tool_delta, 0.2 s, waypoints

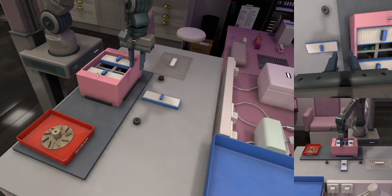R -20 378 621, 0 100 1, -93 -1 36, 29. Base. Camera 1399, 3 65 76, 100 -5 0

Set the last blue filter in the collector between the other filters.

R481433554500500500500 B500500500
